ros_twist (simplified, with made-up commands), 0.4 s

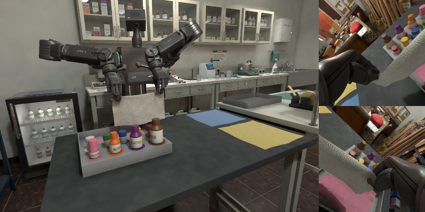R 469 -242 184, 1 1 -100, 100 2 1, 0, tips 14 40 100, 14 52 105, 4 47 104, -8 36 47, -18 35 43. L 472 -48 194, 1 0 -100, -100 -2 -1, 0, tips 13 -33 105, 22 -42 105, 6 -48 103, -8 -36 47, -18 -35 43. Base. Camera 1228 -396 327, -88 41 -23, 42 90 -4

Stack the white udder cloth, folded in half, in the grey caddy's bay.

right_twist: {linear: {x: 0.001, y: 0.006, z: 0.001}, angular: {x: -0.01, y: 0.00, z: 0.00}}
right_gripper: {position: 0.000}
right_thumb: {thumb_x: 0.000, thumb_y: 0.000, thumb_z: 0.000}
right_index: {index_x: 0.000, index_y: 0.000, index_z: 0.000}
right_middle: {middle_x: 0.000, middle_y: 0.000, middle_z: 0.000}
right_ring: {ring_x: 0.000, ring_y: 0.000, ring_z: 0.000}
right_little: {little_x: 0.000, little_y: 0.000, little_z: 0.000}
left_twist: {linear: {x: 0.000, y: 0.005, z: 0.000}, angular: {x: -0.01, y: 0.00, z: 0.00}}
left_gripper: {position: 0.000}
left_thumb: {thumb_x: 0.000, thumb_y: 0.000, thumb_z: 0.000}
left_index: {index_x: 0.000, index_y: 0.000, index_z: 0.000}
left_middle: {middle_x: 0.000, middle_y: 0.000, middle_z: 0.000}
left_ring: {ring_x: 0.000, ring_y: 0.000, ring_z: 0.000}
left_little: {little_x: 0.000, little_y: 0.000, little_z: 0.000}
cmd_vel: {linear: {x: -0.052, y: -0.121}, angular: {z: 0.004}}
